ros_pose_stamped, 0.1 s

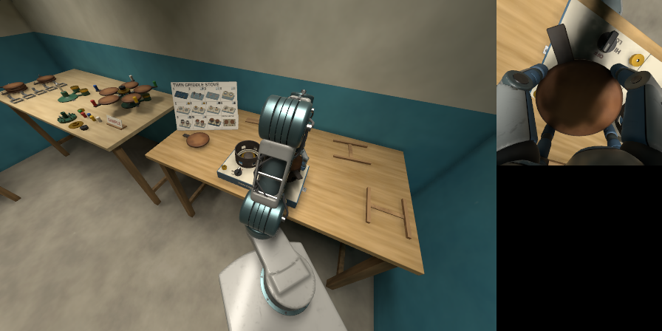R 486 -221 142, 0 1 -100, 86 50 0, 140, tips 0 -79 158, 80 0 159, 0 79 159, -79 0 159. Base. Head -19 48. Camera 15 137 717, 63 -22 -74, -32 -95 0
pose: {position: {x: 0.4861, y: -0.2210, z: 0.1417}, orientation: {x: -0.498, y: -0.867, z: -0.002, w: 0.001}}
gripper: {position: 0.1396}
thumb: {thumb_x: 0.0000, thumb_y: -0.0794, thumb_z: 0.1581}
index: {index_x: 0.0796, index_y: 0.0000, index_z: 0.1588}
middle: {middle_x: 0.0000, middle_y: 0.0791, middle_z: 0.1588}
ring: {ring_x: -0.0792, ring_y: 0.0000, ring_z: 0.1590}
base: {forward: 0.0000, left: 0.0000, turn_left: 0.000}
head: {pan: -0.330, tilt: 0.835}

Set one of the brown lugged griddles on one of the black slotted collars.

pose: {position: {x: 0.4861, y: -0.2211, z: 0.1376}, orientation: {x: -0.498, y: -0.867, z: -0.002, w: 0.001}}
gripper: {position: 0.1247}
thumb: {thumb_x: 0.0000, thumb_y: -0.0531, thumb_z: 0.1600}
index: {index_x: 0.0372, index_y: 0.0000, index_z: 0.1591}
middle: {middle_x: 0.0000, middle_y: 0.0377, middle_z: 0.1594}
ring: {ring_x: -0.0379, ring_y: 0.0000, ring_z: 0.1593}
head: {pan: -0.332, tilt: 0.835}
